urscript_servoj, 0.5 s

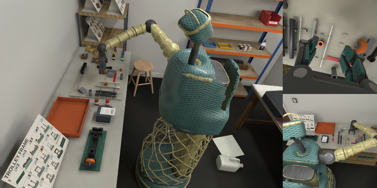R joints 112 69 51 103 94 70 31, 686 -487 148, 0 1 -100, 0 -100 -1, 69. Torso joints 708. Base. Camera 399 1040 1223, -5 -75 -65, -99 -2 10
servoj([1.9538, 1.1962, 0.8981, 1.8062, 1.6401, 1.2291, 0.5468])
rq_move(99)
set_torso([0.708])
set_base([0.000, 0.000, 0.0000])

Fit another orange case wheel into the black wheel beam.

servoj([1.9523, 1.2612, 0.8698, 1.6248, 1.6693, 1.2251, 0.3034])
set_base([0.000, 0.000, -0.0004])
